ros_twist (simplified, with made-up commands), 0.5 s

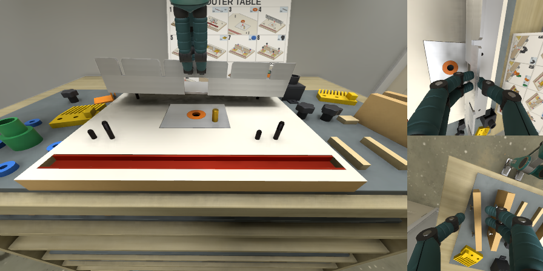R 365 -438 106, -1 1 -100, -36 93 1, 36, tips 0 -27 146, 12 26 147, -12 26 147. L 477 14 127, 39 -1 -92, 92 -1 39, 1, tips 0 9 145, 12 -9 146, -12 -9 146. Base. Head 0 38. Camera 189 0 178, 79 0 -62, 0 -100 0

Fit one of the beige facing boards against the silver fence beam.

right_twist: {linear: {x: 0.000, y: 0.000, z: 0.000}, angular: {x: 0.00, y: 0.00, z: 0.00}}
right_gripper: {position: 0.036}
right_thumb: {thumb_x: 0.000, thumb_y: 0.000, thumb_z: 0.000}
right_index: {index_x: 0.000, index_y: 0.000, index_z: 0.000}
right_middle: {middle_x: 0.000, middle_y: 0.000, middle_z: 0.000}
left_twist: {linear: {x: 0.001, y: 0.000, z: 0.009}, angular: {x: 0.00, y: 0.01, z: 0.00}}
left_gripper: {position: 0.000}
left_thumb: {thumb_x: 0.000, thumb_y: 0.000, thumb_z: 0.000}
left_index: {index_x: 0.000, index_y: 0.000, index_z: 0.000}
left_middle: {middle_x: 0.000, middle_y: 0.000, middle_z: 0.000}
cmd_vel: {linear: {x: 0.000, y: 0.000}, angular: {z: 0.000}}
head: {pan: 0.00, tilt: 0.00}
